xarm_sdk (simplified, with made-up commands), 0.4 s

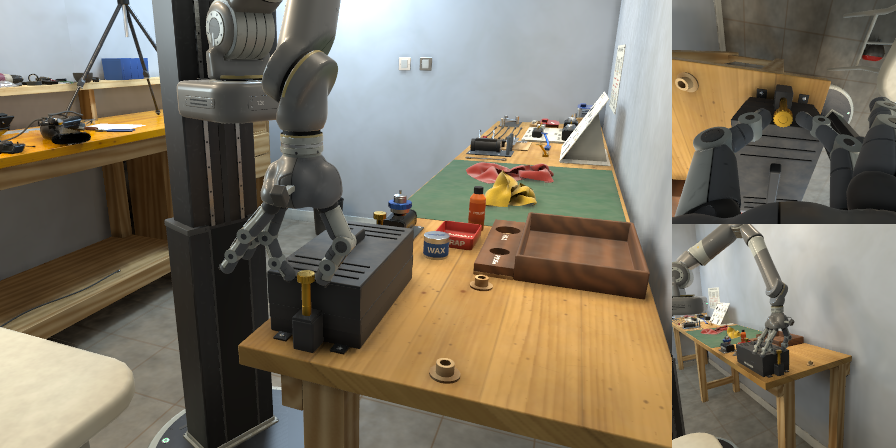R 506 -210 131, 0 0 -100, -88 -47 0, 33, tips 0 -30 176, 30 114 166, 0 27 178, -30 113 166. Base. Camera 1080 -689 440, -69 66 -30, 69 72 0
arm.set_servo_cartesian([505.9, -209.9, 131.3, 180.0, 0.1, -62.2])
arm.set_gripper_position(183)
arm.move_thumb(0.0, -29.6, 175.6)
arm.move_index(30.3, 114.0, 165.6)
arm.move_middle(0.0, 26.5, 177.6)
arm.move_ring(-30.3, 113.4, 165.8)
base.move(0.0, 0.0, 0.0)

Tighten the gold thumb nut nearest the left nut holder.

arm.set_servo_cartesian([505.5, -209.4, 142.2, 180.0, 0.1, -61.9])
arm.set_gripper_position(191)
arm.move_thumb(0.0, -29.9, 175.6)
arm.move_index(30.3, 123.7, 158.3)
arm.move_middle(0.0, 27.5, 177.6)
arm.move_ring(-30.3, 123.7, 157.5)
